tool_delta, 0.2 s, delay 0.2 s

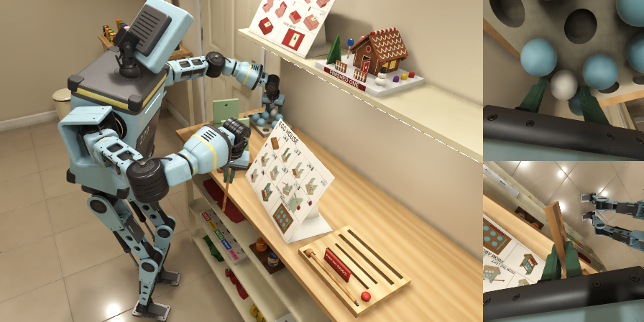R -35 783 992, -12 98 13, -99 -13 7, 9. L 192 948 1799, 13 94 32, -94 1 33, 53. Base. Camera 999, 1 58 81, 100 -1 0

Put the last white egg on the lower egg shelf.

R500500499500500500491 L502500503501499500485 B500500500
